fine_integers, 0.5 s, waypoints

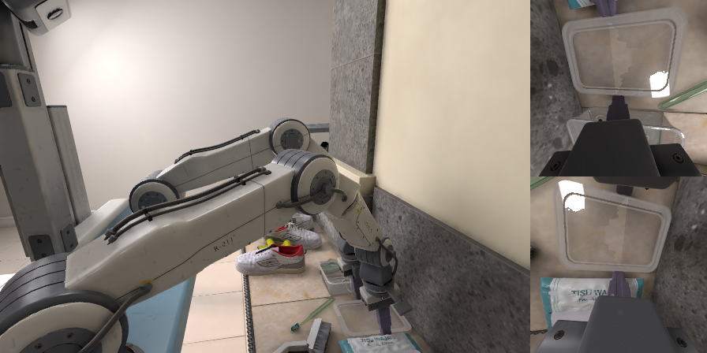R 804 63 21, 21 0 -98, 98 0 21, 0. L 802 198 16, 21 2 -98, -98 -1 -21, 0. Camera 461 -420 579, 11 96 -27, 99 -12 -3
80427,6335,2088,21132,21052,2298,0,80173,19816,1611,-21117,20909,-1998,0

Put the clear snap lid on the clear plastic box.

80329,6617,7274,21144,21081,2370,0,80258,18922,7268,-21157,21020,-2213,21
